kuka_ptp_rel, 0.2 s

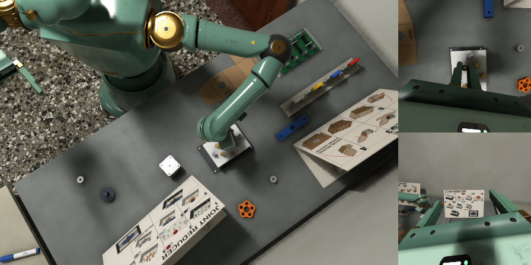R joints 111 44 -49 135 -131 70 20, 440 -32 520, 60 78 -14, 79 -57 22, 110. L joints 85 95 -86 130 -149 121 114, 319 486 101, -19 33 -92, 87 49 0, 13. Torso joints 203. Base. Camera 588 420 1241, -22 -4 -98, -18 98 0

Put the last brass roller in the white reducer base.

L: PTP_REL {A1 -0.08, A2 -0.04, A3 -0.08, A4 -0.06, A5 0.02, A6 -0.20, A7 0.13}
L: GRIP(0.0)
